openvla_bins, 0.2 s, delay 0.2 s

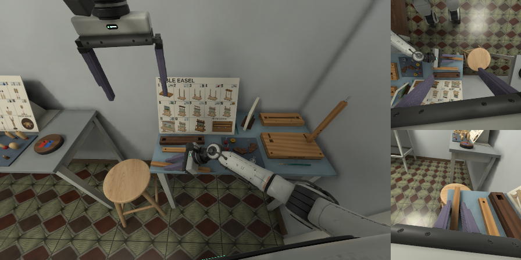R -130 162 692, -81 31 50, 13 -74 66, 27. L -151 -99 390, 0 67 74, -99 11 -10, 128. Base. Head -8 48. Camera 1359, 0 -67 -74

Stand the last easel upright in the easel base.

128 128 128 128 128 128 1 128 128 128 128 128 128 255 128 128 128 128 128
